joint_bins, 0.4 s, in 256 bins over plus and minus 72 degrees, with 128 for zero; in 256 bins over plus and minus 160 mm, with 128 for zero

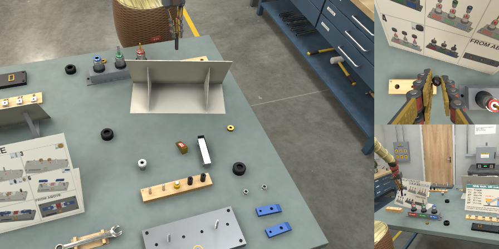R joints 2 -5 30 102 1 34 -2, 587 -20 238, 32 -1 -95, -2 -100 0, 14. Torso joints 261. Base. Camera 1791 -471 1146, -59 26 -76, 36 93 4

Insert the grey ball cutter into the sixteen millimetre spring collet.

145 129 126 125 128 131 129 0 128 128 128 128
